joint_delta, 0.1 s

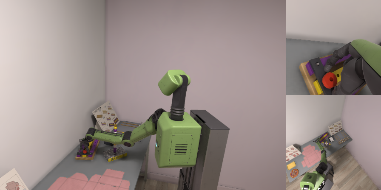R joints 32 31 59 -68 47, 589 -516 73, 1 0 -100, 52 -85 0, 12, tips -3 27 125, 32 64 125, 7 44 71, -10 41 64. Torso joints 738. Base. Camera 320 745 895, -13 -96 -26, -99 12 6

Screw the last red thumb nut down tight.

R500500500500500488t507512499i496488497m500500500r500500500 B500500500
